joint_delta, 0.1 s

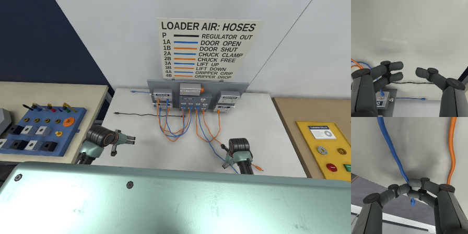R joints -22 11 110 2 -99 55, 249 -319 17, -19 -15 -97, 62 -78 0, 0, tips 0 -8 132, 12 6 133, -12 2 131. L joints -28 30 131 23 -84 -74, 329 301 127, 26 -2 -97, 5 100 -1, 22, tips 0 20 129, 12 -19 130, -12 -19 130. Torso joints 862. Base. Camera 118 4 787, 50 3 -86, 6 -100 0

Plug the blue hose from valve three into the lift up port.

R531524507509478420500t500508493i500493495m500495496 L501499500499499499501t500500500i500500500m500499500 B500500500
